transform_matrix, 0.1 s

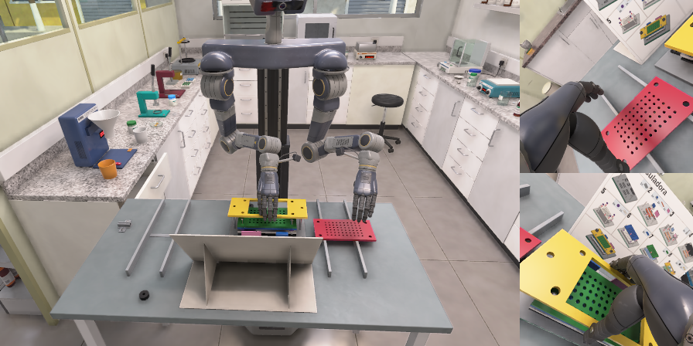R 335 2 115, 5 0 -100, 100 -1 5, 96, tips 16 -14 122, 21 112 122, 4 106 125, -13 107 122, -28 99 105. L 356 301 140, 0 -1 -100, -97 26 0, 96, tips 15 20 118, 21 -114 120, 4 -114 120, -12 -115 117, -28 -112 96. Base. Camera 1283 -4 854, -85 -4 -52, -3 100 -2
right matrix: 0.007 0.999 0.052 0.335 1.000 -0.007 -0.002 0.002 -0.002 0.052 -0.999 0.115; gripper: 0.096; thumb: 0.016 -0.014 0.122; index: 0.021 0.112 0.122; middle: 0.004 0.106 0.125; ring: -0.013 0.107 0.122; little: -0.028 0.099 0.105
left matrix: -0.260 -0.965 0.000 0.356 -0.965 0.260 -0.007 0.301 0.006 -0.001 -1.000 0.140; gripper: 0.096; thumb: 0.015 0.020 0.118; index: 0.021 -0.114 0.120; middle: 0.004 -0.114 0.120; ring: -0.012 -0.115 0.117; little: -0.028 -0.112 0.096
base: 0.000 0.000 0.000

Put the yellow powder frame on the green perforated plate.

right matrix: 0.007 1.000 0.028 0.335 1.000 -0.007 0.007 0.000 0.007 0.028 -1.000 0.111; gripper: 0.093; thumb: 0.013 0.014 0.125; index: 0.021 0.085 0.129; middle: 0.005 0.089 0.126; ring: -0.012 0.096 0.124
left thumb: 0.016 0.021 0.118; ring: -0.012 -0.116 0.116; little: -0.029 -0.113 0.097
